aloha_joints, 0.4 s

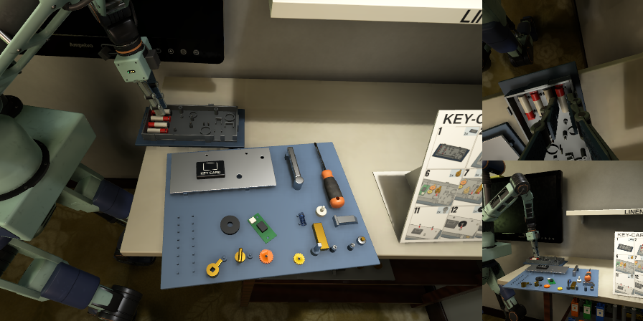R joints -9 50 73 134 -77 58 -54, 196 325 50, 17 3 -98, -15 99 0, 18. Torso joints 309. Base. Camera 506 -229 613, -7 59 -81, 99 16 3
[-0.154, 0.866, 1.275, 2.342, -1.347, 1.008, -0.947, 0.13, 0.309, 0.000, 0.000, 0.000]

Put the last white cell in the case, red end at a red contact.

[-0.049, 0.942, 1.335, 2.254, -1.176, 1.025, -1.180, 0.13, 0.309, 0.000, 0.000, 0.000]
